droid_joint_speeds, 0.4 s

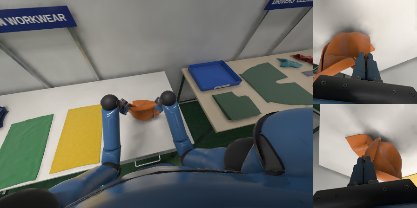R joints -14 7 128 -2 -110 -31, 492 -119 1011, 41 7 -91, -64 73 -23, 6. L joints -14 11 124 1 -110 -31, 514 99 1020, 40 -12 -91, 68 71 20, 8. Torso joints 707. Base. Head -12 55. Camera 101 -15 1622, 56 -12 -82, -21 -98 0

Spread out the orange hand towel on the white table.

[0.03, 0.32, 0.11, -0.02, -0.03, -0.01, 0.93, 0.13, 0.22, 0.18, 0.01, 0.00, -0.08, 0.91, 0.000, 0.000, 0.000, 0.000, 0.00, 0.00]
